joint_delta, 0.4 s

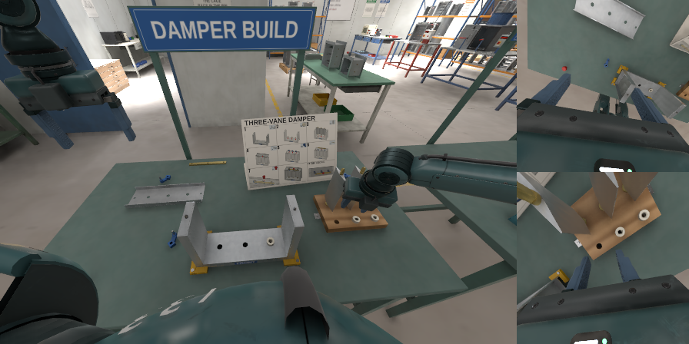R joints 96 48 -110 109 74 -68 72, 482 -211 143, 26 -3 -97, -11 -99 0, 46. L joints 150 76 -125 106 109 -109 54, 361 407 384, 0 0 -100, 43 -90 0, 110. Torso joints 479. Base. Head 11 42. Camera 111 16 574, 73 14 -67, 19 -98 0

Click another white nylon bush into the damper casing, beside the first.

R438522468387489618326500 L499502499502498502500500 T502 B500500500
